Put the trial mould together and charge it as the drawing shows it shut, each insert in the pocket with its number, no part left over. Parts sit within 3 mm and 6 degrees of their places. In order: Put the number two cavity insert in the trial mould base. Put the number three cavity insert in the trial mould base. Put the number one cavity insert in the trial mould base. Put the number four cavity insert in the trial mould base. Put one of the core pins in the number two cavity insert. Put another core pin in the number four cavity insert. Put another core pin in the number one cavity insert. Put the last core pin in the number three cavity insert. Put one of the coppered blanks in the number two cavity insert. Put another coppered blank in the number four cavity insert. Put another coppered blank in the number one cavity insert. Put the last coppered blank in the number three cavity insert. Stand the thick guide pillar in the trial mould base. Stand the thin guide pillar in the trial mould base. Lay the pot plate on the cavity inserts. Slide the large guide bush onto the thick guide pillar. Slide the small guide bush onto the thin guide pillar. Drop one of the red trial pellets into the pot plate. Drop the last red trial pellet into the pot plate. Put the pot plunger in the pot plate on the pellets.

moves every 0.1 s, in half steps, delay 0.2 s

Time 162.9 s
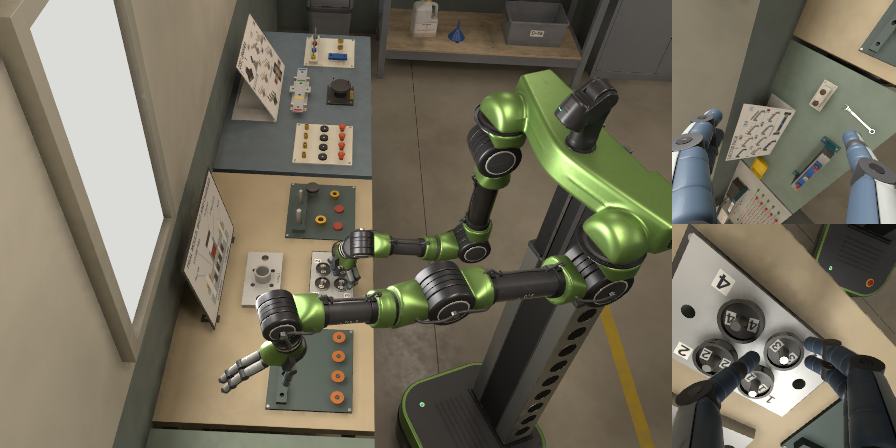C547 R522912572501600498568497427051t500463645i512531647m488531647e618865574 L471803417453587486581549532126t500575645i512426647m488426647e566758443

R497488400502500501500
R494492384t500501500
R494496380502500501500
R494500377
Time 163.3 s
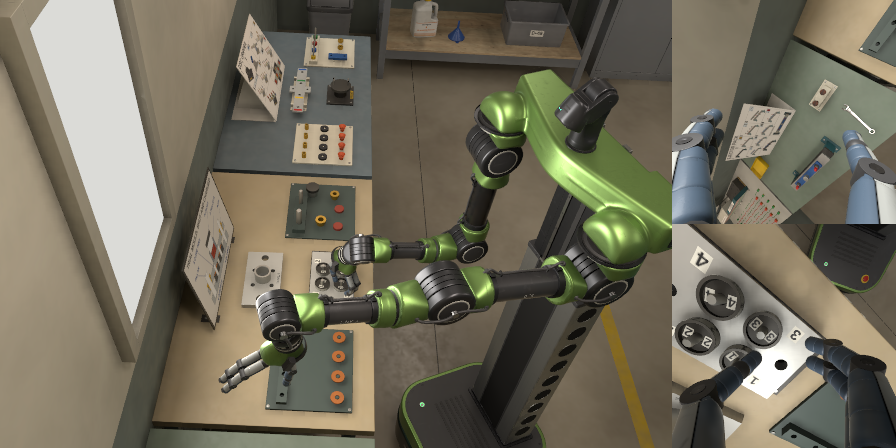C547 R521910562501600498568498427047t500467646i512531647m488531646e616865573 L471803417453587486581549532126t500575645i512426647m488426647e566758443

R495508378
R495514382500500500500
R495520394
R495522415
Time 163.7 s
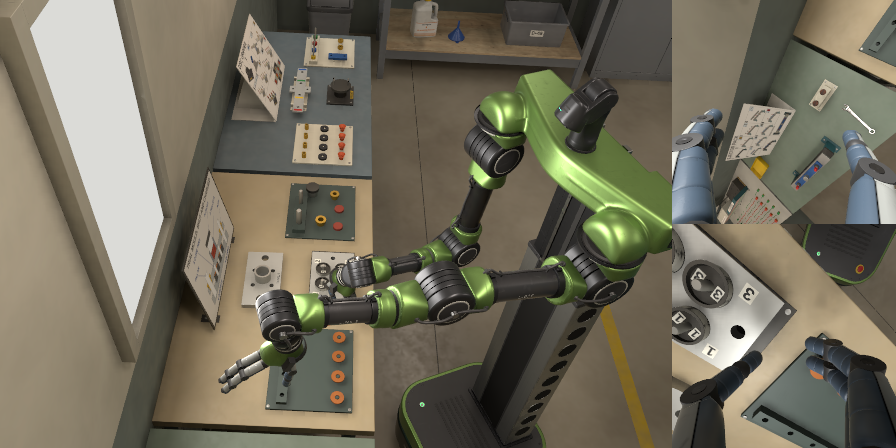C547 R520910538500600499568499427047t500467646i512531647m488531646e606865567 L471803416453587486581549532126t500575645i512426647m488426647e566758443

R499524440500500500500
R501522466
R502518485
R501512494
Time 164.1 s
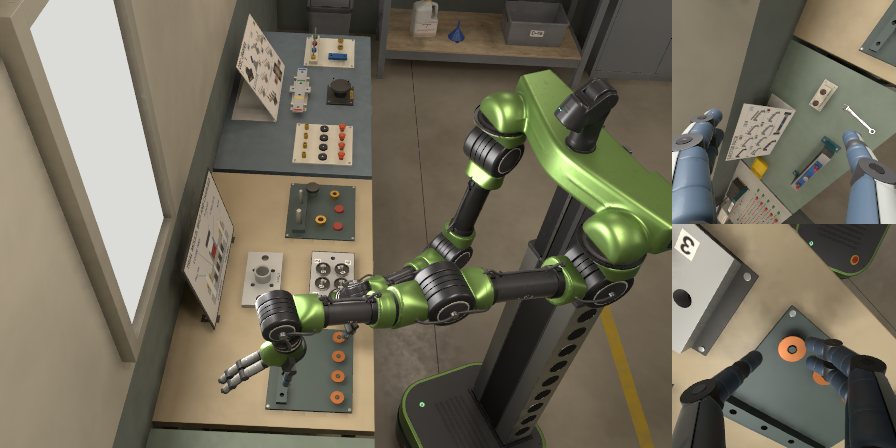C547 R519914525500600500568500427047t500467646i512531647m488531646e601864563 L471803416453587486581549532126t500575645i512426647m488426647e566758443

hold
hold
hold
hold
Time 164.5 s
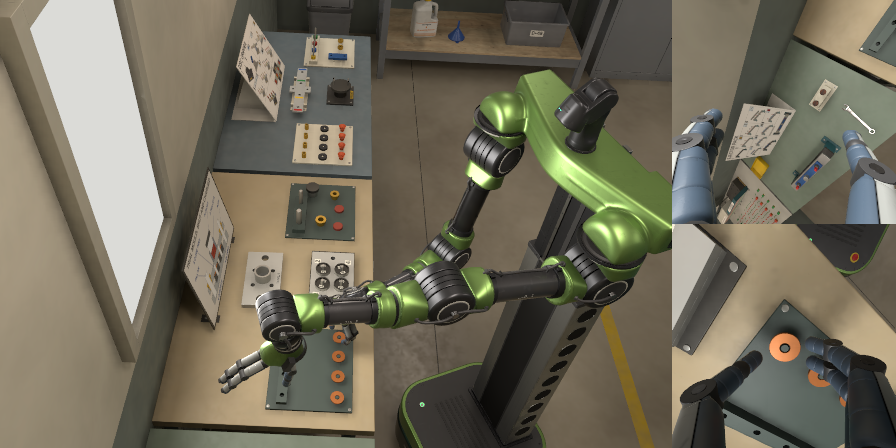C547 R519916523500600500568500427047t500467646i512531647m488531646e601863562 L471803416453587486581549532126t500575645i512426647m488426647e566758443

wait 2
R501508503
R501520503
R502526501
R502524501
R502518501
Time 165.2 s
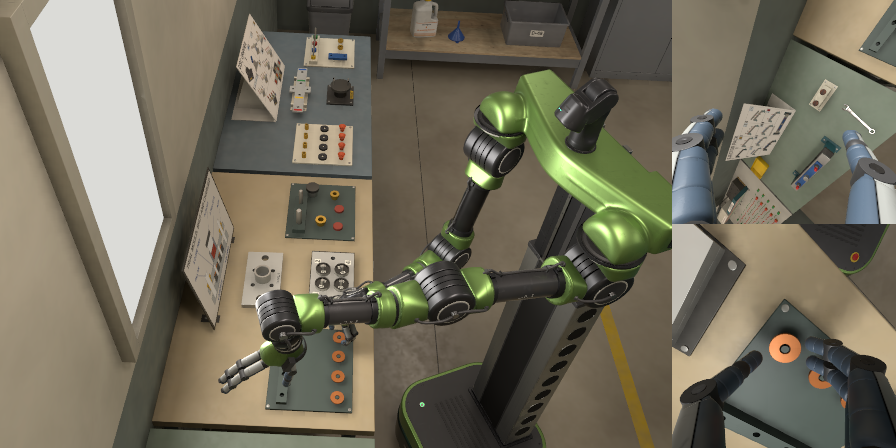C547 R519918523500600500568500427047t500467646i512531647m488531646e601863562 L471803416453587486581549532126t500575645i512426647m488426647e566758443

R502512501
hold
hold
hold
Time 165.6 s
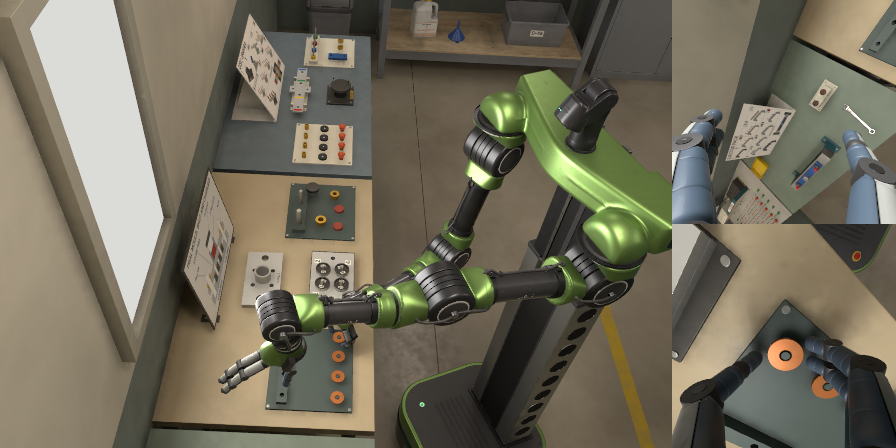C547 R519922523500600500568500427047t500467646i512531647m488531646e601863562 L471803416453587486581549532126t500575645i512426647m488426647e566758443

Rt500504500i500495500m500496500
Rt500505500
Rt500505500i500495500m500496500
Rt500505500i500495500m500496500
Rt500505500i500495500m500496500
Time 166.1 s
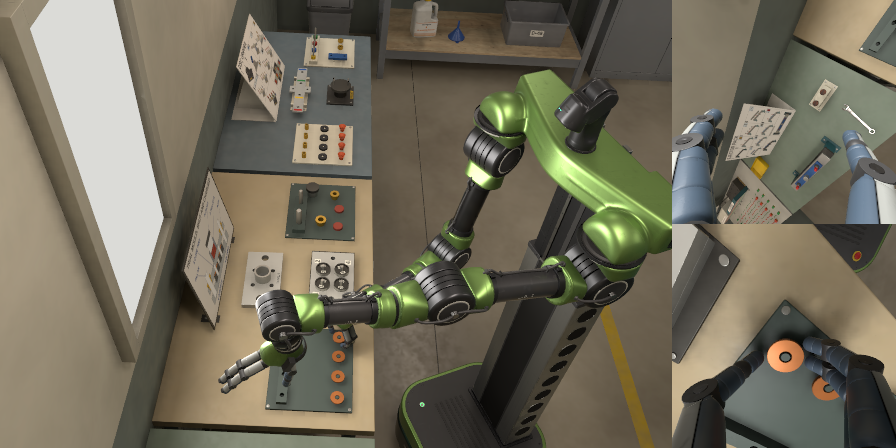C547 R519922523500600500568500427040t500471646i512527647m488528646e601863562 L471803416453587486581549532126t500575645i512426647m488426647e566758443

Rt500505500i500495500m500496500
Rt500500499i500499500m500496501
Rt500503499i500497499m500499500
R502500501t500507498i500494498m500497499
Rt500512497i500491498m500494498
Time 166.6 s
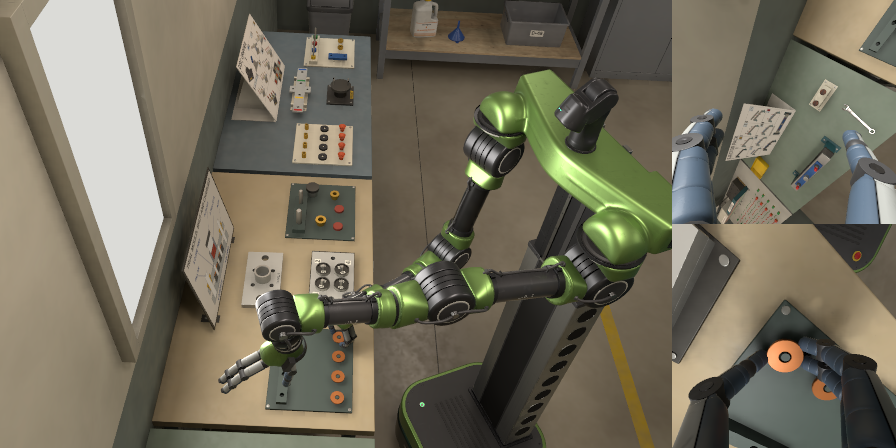C547 R519922523500600500568500427033t500474646i512524647m488525647e601863562 L471803416453587486581549532126t500575645i512426647m488426647e566758443

Rt500513496i500491497m500492497
Rm500492498
Rt500511497i500490497
hold
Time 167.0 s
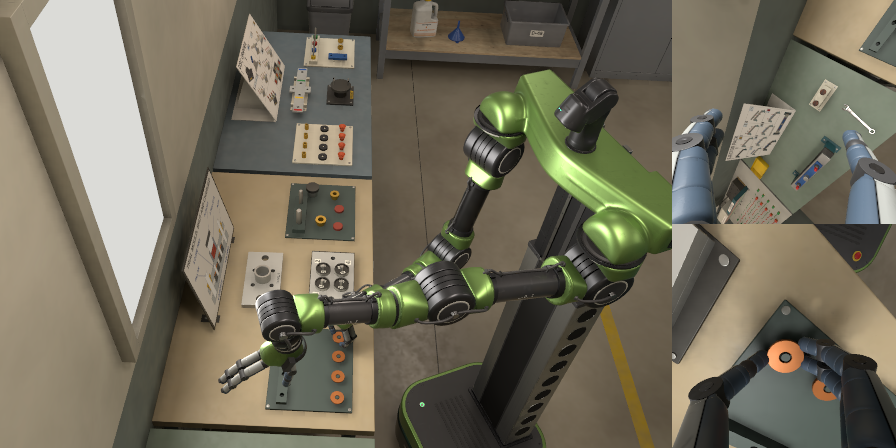C547 R519922523500600500568500427031t500476645i512524647m488524646e601863562 L471803416453587486581549532126t500575645i512426647m488426647e566758443

hold
R502486501
R503474504
R499460513
R497454530
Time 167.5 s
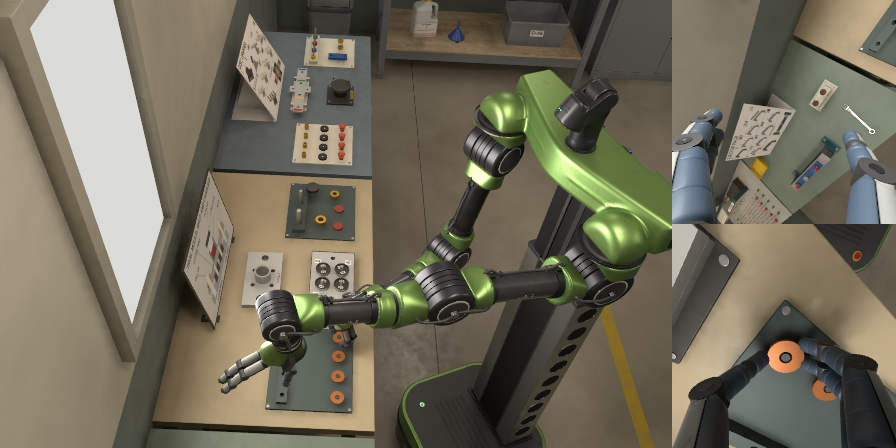C547 R519921523500600500568500427031t500476645i512524647m488524646e601863562 L471803416453587486581549532126t500575645i512426647m488426647e566758443

R490454559
R485456588
R480464608
R479470619500500500500
